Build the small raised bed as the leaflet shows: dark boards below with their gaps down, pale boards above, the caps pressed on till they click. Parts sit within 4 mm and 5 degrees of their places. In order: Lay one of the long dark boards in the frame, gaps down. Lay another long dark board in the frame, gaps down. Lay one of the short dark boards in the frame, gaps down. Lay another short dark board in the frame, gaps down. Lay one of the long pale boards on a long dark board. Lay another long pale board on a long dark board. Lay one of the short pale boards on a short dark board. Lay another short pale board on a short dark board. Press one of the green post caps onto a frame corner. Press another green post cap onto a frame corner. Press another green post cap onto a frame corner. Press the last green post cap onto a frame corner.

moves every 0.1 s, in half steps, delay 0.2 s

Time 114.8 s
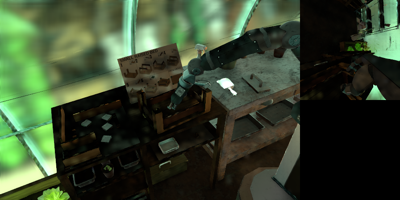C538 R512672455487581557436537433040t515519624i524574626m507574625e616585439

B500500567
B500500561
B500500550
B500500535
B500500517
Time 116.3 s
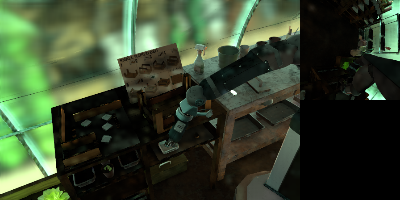C538 R499672410476581553450537422040t515519624i524574626m507574625e603585412

B557498467
B561498464
B564498463
B567498463
B570497460
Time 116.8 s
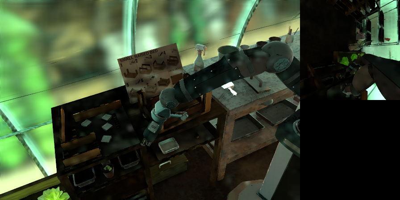C538 R474672414483581556441537428040t515519624i524574626m507574625e577585403

B572497458
B573497458
B573497458
B574497458
B575497458
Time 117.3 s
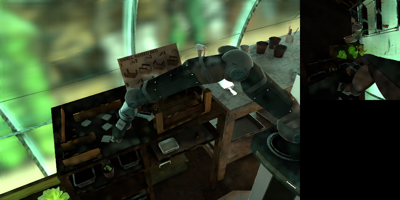C538 R440672424493581558430537440040t515519624i524574626m507574625e543585397

B575497458
B572497458
B570497459
B569497461
B567497463
